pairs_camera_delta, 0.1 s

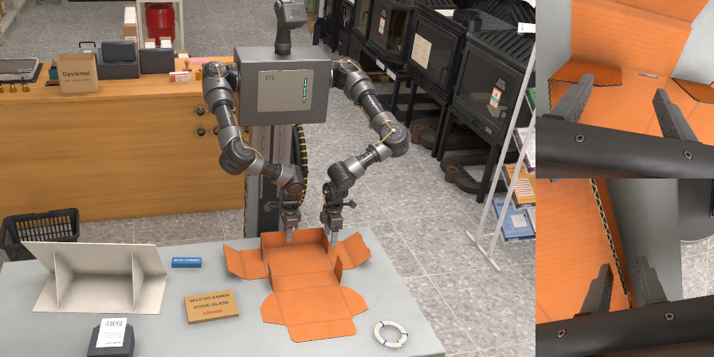R 77 227 2110, -4 85 52, -19 -52 83, 30. L 239 227 2050, -3 88 47, 19 47 -86, 72. Base. Camera 2162, 4 -85 -52

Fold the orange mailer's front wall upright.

R: position x=-1 y=+23 z=+14 rotation rx=-0.2 ry=+0.0 rz=-0.1 grip=-30 | L: position x=+0 y=+4 z=+3 rotation rx=-0.4 ry=+0.1 rz=-0.2 grip=+1 | base forward=+0 left=+0 turn_left=+0.0
